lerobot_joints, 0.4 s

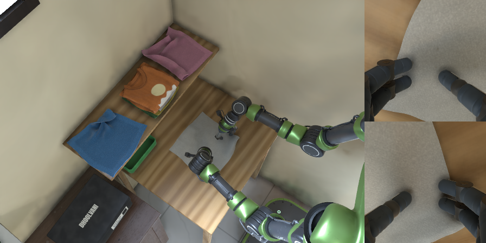R joints -1 14 75 38 -76 106, 575 -144 818, 0 0 -100, -34 -94 0, 30, tips 0 -25 146, 12 23 147, -12 23 146. L joints -13 16 73 35 -68 116, 573 49 817, 0 0 -100, 35 -94 0, 30, tips 0 24 145, 12 -23 146, -12 -23 146. Torso joints 697. Base. Camera 260 544 2493, 29 -34 -90, -81 -58 -4
{"right_j1.pos": -1.2, "right_j2.pos": 13.8, "right_j3.pos": 75.5, "right_j4.pos": 38.4, "right_j5.pos": -75.9, "right_j6.pos": 105.6, "right_grip.pos": 24, "right_thumb_x.pos": 0.0, "right_thumb_y.pos": -24.5, "right_thumb_z.pos": 145.6, "right_index_x.pos": 11.5, "right_index_y.pos": 23.4, "right_index_z.pos": 146.7, "right_middle_x.pos": -11.5, "right_middle_y.pos": 22.5, "right_middle_z.pos": 146.2, "left_j1.pos": -12.7, "left_j2.pos": 15.6, "left_j3.pos": 72.9, "left_j4.pos": 35.4, "left_j5.pos": -68.3, "left_j6.pos": 115.5, "left_grip.pos": 24, "left_thumb_x.pos": 0.0, "left_thumb_y.pos": 24.2, "left_thumb_z.pos": 144.8, "left_index_x.pos": 11.5, "left_index_y.pos": -23.3, "left_index_z.pos": 146.3, "left_middle_x.pos": -11.5, "left_middle_y.pos": -23.1, "left_middle_z.pos": 146.5, "t1.pos": 697.4, "forward.pos": 0.0, "left.pos": 0.0, "turn_left.pos": 0.0}

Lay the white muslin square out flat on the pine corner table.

{"right_j1.pos": -2.3, "right_j2.pos": 8.6, "right_j3.pos": 82.3, "right_j4.pos": 37.9, "right_j5.pos": -76.5, "right_j6.pos": 107.4, "right_grip.pos": 24, "right_thumb_x.pos": 0.0, "right_thumb_y.pos": -24.7, "right_thumb_z.pos": 145.5, "right_index_x.pos": 11.5, "right_index_y.pos": 23.6, "right_index_z.pos": 146.7, "right_middle_x.pos": -11.5, "right_middle_y.pos": 22.7, "right_middle_z.pos": 146.2, "left_j1.pos": -12.7, "left_j2.pos": 10.1, "left_j3.pos": 80.3, "left_j4.pos": 35.0, "left_j5.pos": -69.8, "left_j6.pos": 116.6, "left_grip.pos": 24, "left_thumb_x.pos": 0.0, "left_thumb_y.pos": 24.3, "left_thumb_z.pos": 145.8, "left_index_x.pos": 11.5, "left_index_y.pos": -22.3, "left_index_z.pos": 147.3, "left_middle_x.pos": -11.5, "left_middle_y.pos": -23.0, "left_middle_z.pos": 146.5, "t1.pos": 697.4, "forward.pos": -0.1, "left.pos": 0.0, "turn_left.pos": 0.0}
